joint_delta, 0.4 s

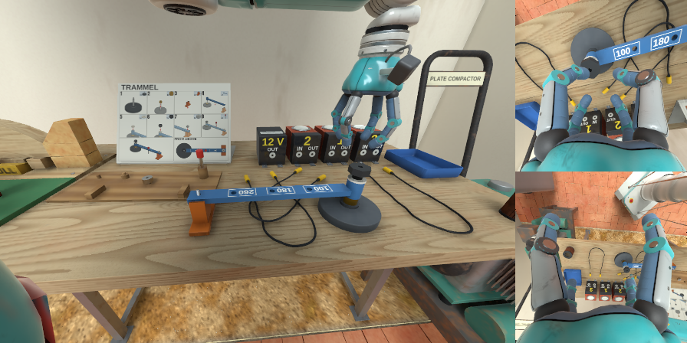R joints 96 66 -53 96 111 -116 -31, 422 -269 415, 0 0 -100, 0 100 0, 126, tips 0 -73 123, 72 0 123, 0 72 123, -72 0 123. L joints 90 32 -78 75 -85 86 -139, 519 88 179, 0 0 -100, -94 34 0, 47, tips 0 30 123, 30 0 123, 0 -30 123, -30 0 123. Torso joints 503. Base. Head 36 28. Camera 151 53 275, 71 52 -47, 59 -81 0

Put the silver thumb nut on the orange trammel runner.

R496501500504499503501500 L506701506705544512854501t500500500i501500500m500499500r500500500 T503
